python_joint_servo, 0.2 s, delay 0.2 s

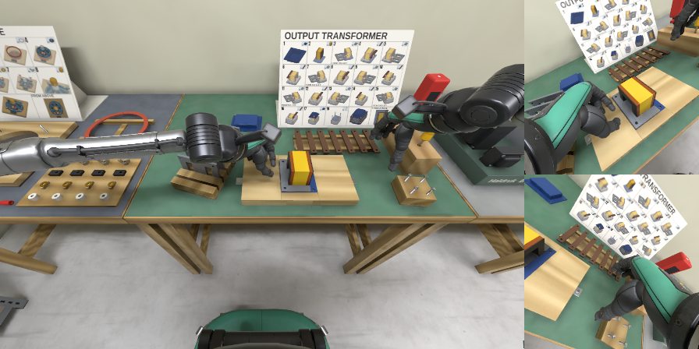R joints 44 76 -32 124 58 -71 42, 493 -296 123, 1 0 -100, 100 2 1, 90, tips 15 -6 125, 21 99 125, 4 99 126, -12 100 122, -27 97 106. L joints 89 44 -92 120 46 -52 84, 472 -24 81, -4 -39 -92, -97 23 -5, 7, tips 15 -30 123, 16 -61 124, 6 -43 73, -10 -40 65, -21 -39 59. Torso joints 223. Base. Head 0 42. Camera 147 0 448, 64 0 -77, 0 -100 0
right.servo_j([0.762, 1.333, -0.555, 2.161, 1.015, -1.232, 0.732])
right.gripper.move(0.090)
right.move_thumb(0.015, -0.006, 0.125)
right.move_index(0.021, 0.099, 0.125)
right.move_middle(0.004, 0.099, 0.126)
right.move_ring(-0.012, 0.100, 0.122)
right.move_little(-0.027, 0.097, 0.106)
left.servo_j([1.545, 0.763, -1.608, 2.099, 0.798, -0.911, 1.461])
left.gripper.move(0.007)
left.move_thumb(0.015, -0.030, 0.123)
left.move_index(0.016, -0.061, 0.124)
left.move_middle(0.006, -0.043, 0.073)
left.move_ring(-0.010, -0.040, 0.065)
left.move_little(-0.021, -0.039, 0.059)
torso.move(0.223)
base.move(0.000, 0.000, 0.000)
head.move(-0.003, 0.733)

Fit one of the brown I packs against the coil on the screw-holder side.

right.gripper.move(0.091)
right.move_thumb(0.016, -0.007, 0.124)
right.move_little(-0.028, 0.100, 0.105)
left.servo_j([1.644, 0.723, -1.645, 1.984, 0.963, -0.779, 1.067])
left.gripper.move(0.014)
left.move_thumb(0.015, -0.026, 0.125)
left.move_index(0.014, -0.067, 0.125)
left.move_middle(0.006, -0.043, 0.074)
left.move_ring(-0.010, -0.040, 0.066)
